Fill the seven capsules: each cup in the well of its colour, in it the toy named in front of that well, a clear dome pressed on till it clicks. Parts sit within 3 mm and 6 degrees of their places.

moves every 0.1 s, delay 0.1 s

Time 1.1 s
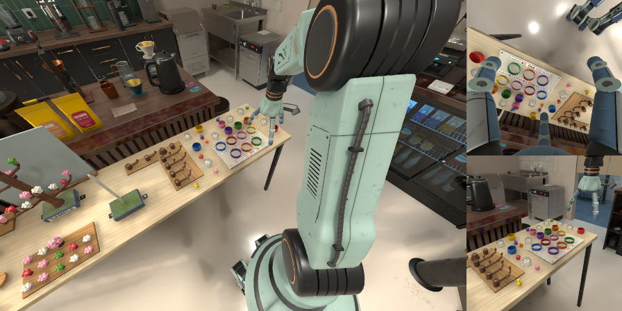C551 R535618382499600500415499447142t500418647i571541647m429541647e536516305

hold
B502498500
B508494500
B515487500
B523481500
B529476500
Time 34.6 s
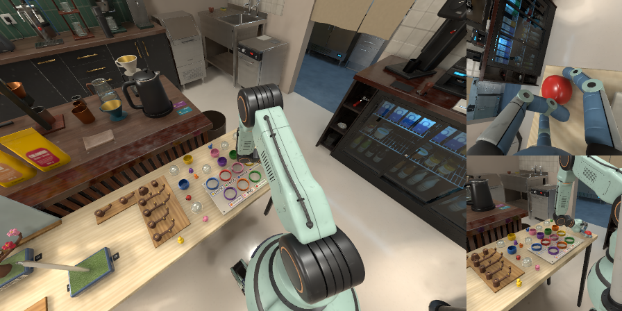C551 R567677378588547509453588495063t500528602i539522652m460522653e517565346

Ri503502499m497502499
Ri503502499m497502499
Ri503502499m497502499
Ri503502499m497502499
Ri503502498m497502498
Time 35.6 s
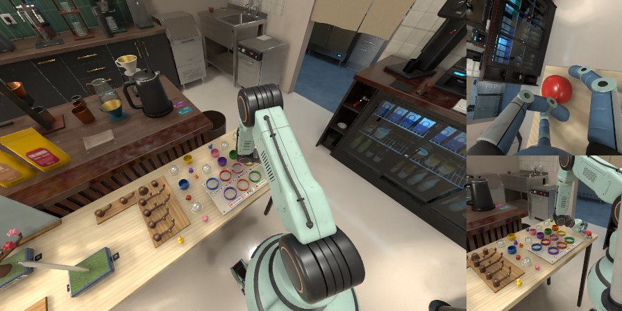C551 R567677378588547509453588495074t500528602i546527648m453527648e517565346

R492494499i501500499m500500499
R486491498m501499499
R480488498
R478487497
R485491498
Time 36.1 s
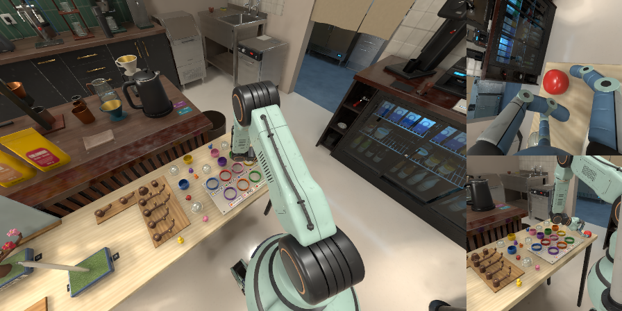C551 R560673378588547509453588495075t500528602i547527647m453527647e514562344

hold
R500500501500500500500t500500499
hold
R501499500500500501500t500490517i485492500m515492500
R502496500500498504500t500457539i493496499m507496500
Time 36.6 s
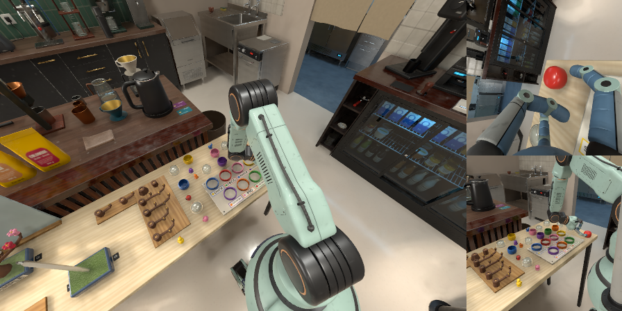C551 R557671377588547509453588495074t500528602i547527647m453527647e512560342

R504493501499497508500t500433541
R506494502498495512500t500442526
R507496502497494515500t500463508i501501500
R508498503497494516500t500484502
R508498503496494517500
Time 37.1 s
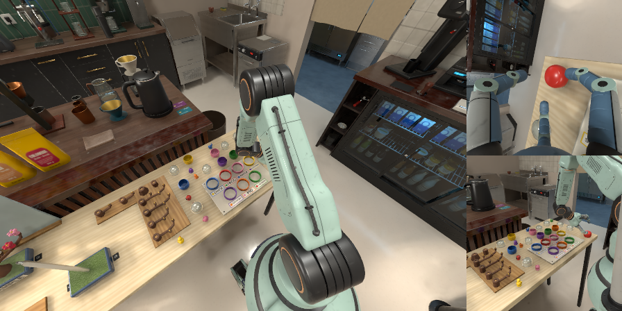C551 R560669378576564514437577488073t500458646i540523646m460523647e518550338

R508498503496493517500t500497500
R508498503496493517500
R509499503495494516500
R509499503494494516500
R509499503494494516500
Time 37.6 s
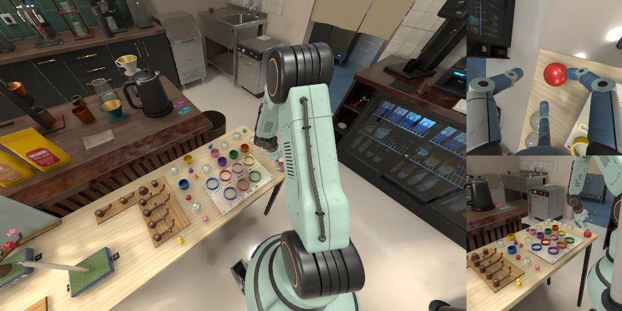C551 R564669380551585516419553474077t500453646i540523646m460523647e531538333

R509499503494493516500
R509498504494493516500
R510499505494493515500
R510500505493493515500
R509501504492493515500
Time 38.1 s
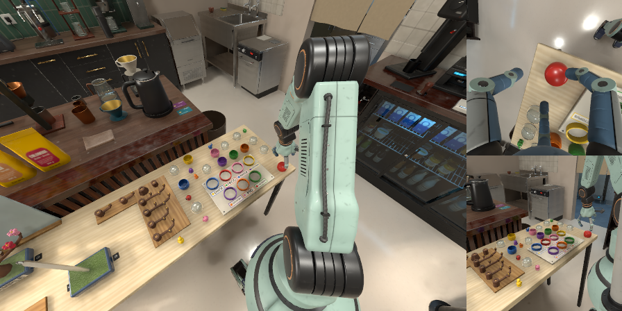C551 R568669382522597510412524459077t500453646i540523646m460523647e543534330

R508501504492493515500
R508501504491493515500
R508502504491493515500
R508503504491493515500
R508504504491493515500
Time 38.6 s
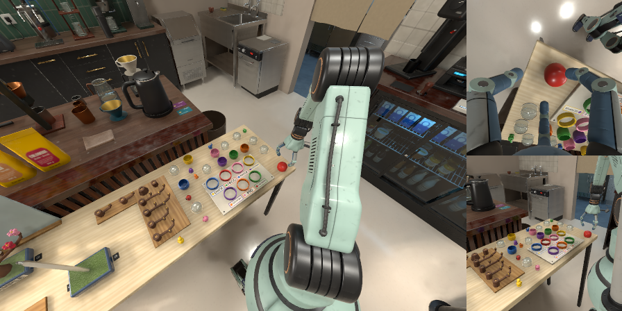C551 R572669384493600495416492447077t500453646i540523646m460523647e555540334

R508505504490494514500
R507506504490494513500
R506507503490493513500
R504508502489493513500
R503508502489494512500
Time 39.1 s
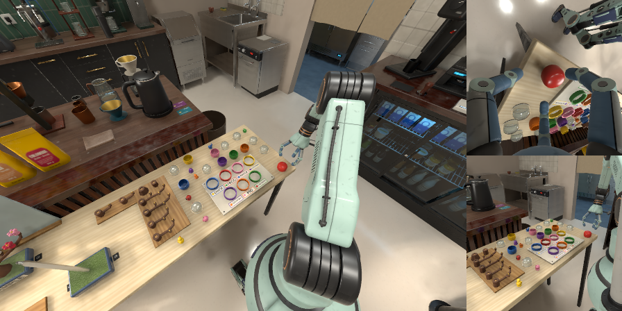C551 R575672385470592475429461441077t500453646i540523646m460523647e566554341

R501505501493497508500
R500502500
hold
hold
Rt500511500
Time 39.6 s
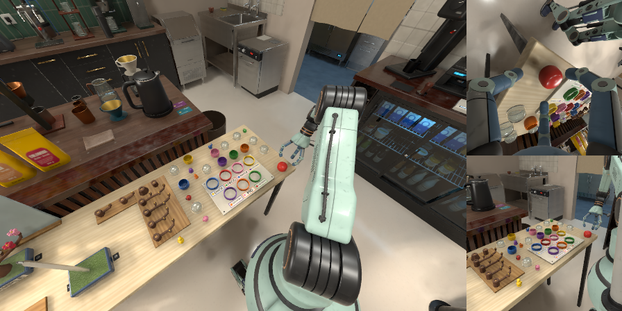C551 R575674386463586466436450442077t500453646i540523646m460523647e570565345

Rt500508503
Rt500513501
Rt500521494
Rt500524492
Rt500523490
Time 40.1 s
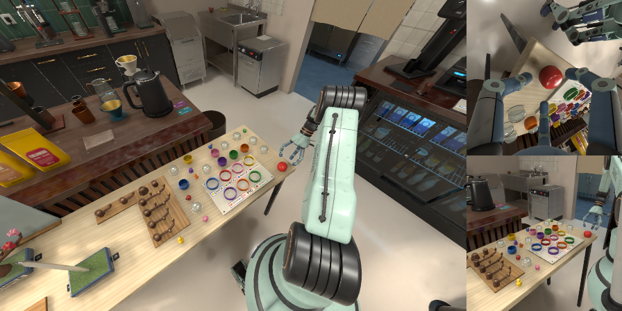C551 R575674385463587466436450442063t500474645i540523646m460523647e570565345

Rt500519489
Rt500517490
Rt500515491
Rt500513492
Rt500512492
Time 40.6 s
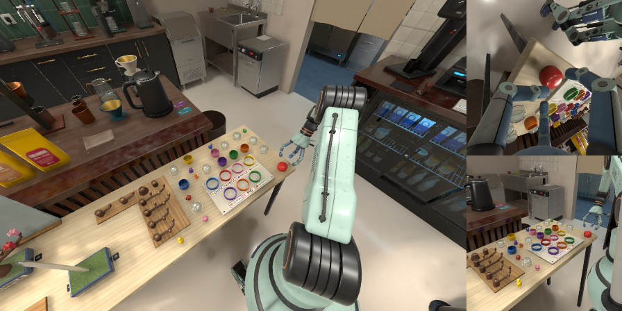C551 R575674385463587467436450442048t500503630i540523646m460523647e570565345

Rt500511492
R500501499t500507493
R496509496t500507493
R493517493t500507493
R492519493t500506493
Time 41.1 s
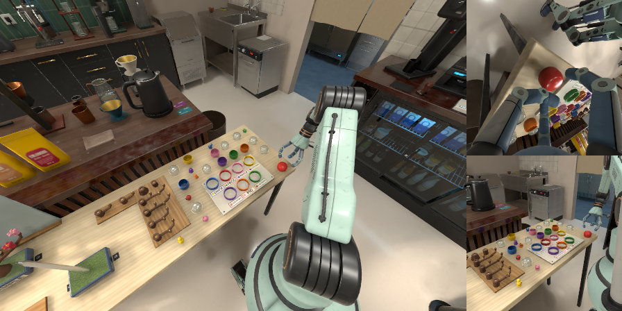C551 R573677384463587466436450442058t500519617i540523646m460523647e569566346

R493517494t500506492
R494513495t500506493
R495510496t500504494
R497506497t500503495
R499504499t500501497
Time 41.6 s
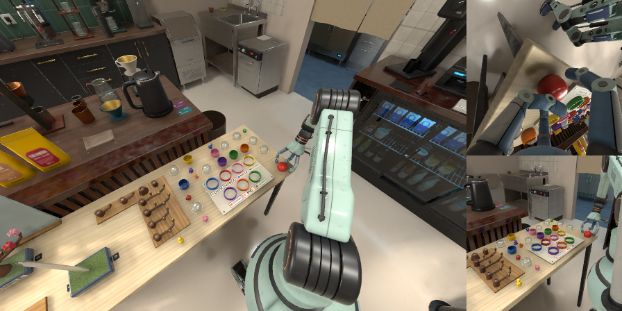C551 R570684381463587466436450442063t500527608i540523646m460523647e569568347

Rt500499499
hold
Rt500499500
Rt500500499
Rt500500498i495497500m506497500
Ri497498501m503498501
Rt500500498m503498501
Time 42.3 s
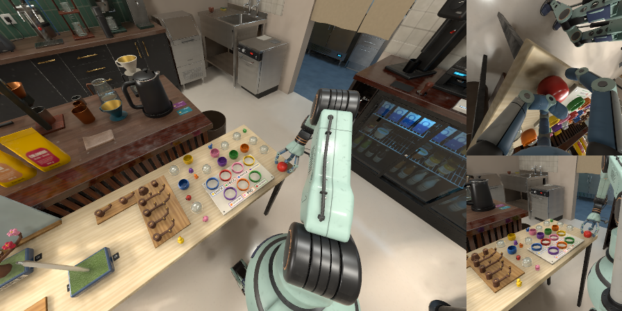C551 R570685381463587467436450442062t500527605i540523646m461523647e569568347

R499500499t500500498i497498502m503498502
Rt500500497
R500500500m503498501
Rt500501497i497498501m503498501
Ri497498501m503498501
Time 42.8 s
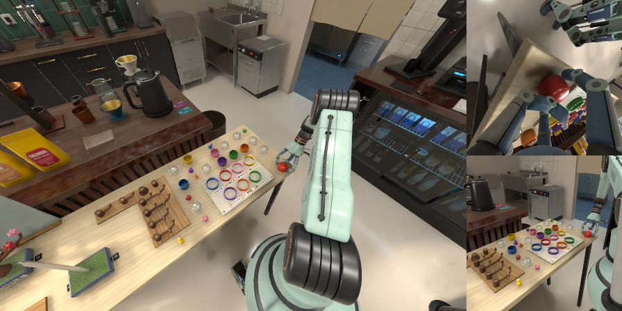C551 R570684381463587467436450442055t500527601i535520648m466520649e568568347

Rt500501499m503498501
Ri497499501m503499501
Rt500500501i497499501m503499501
Rt500500502i496499501m504499501
Rt500501503i496500501
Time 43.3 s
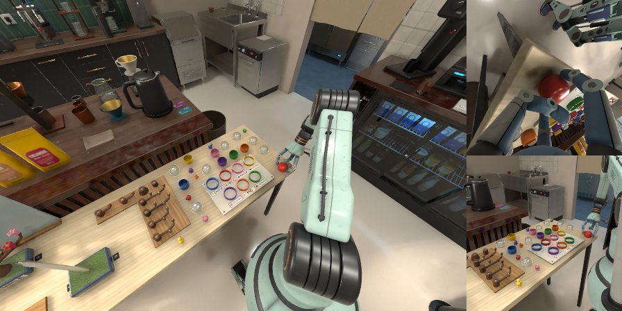C551 R570684381463587466436450442053t500528600i533519650m468518651e569568347

R500499500m504500501
R500490500i496500501m505499500
R500482500500500499500
R499485500498500494500
R499494501495501490500
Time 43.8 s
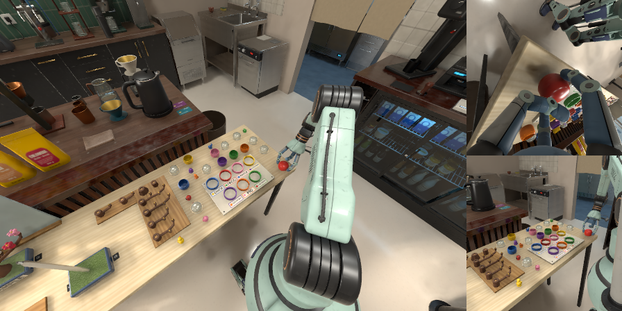C551 R570680381464587466435451442053t500529602i533520652m468518652e568565346

R499498501494502488500
R499498501495502489500
R499498501496502488500
R499498501497502487500
R499499500497502487500
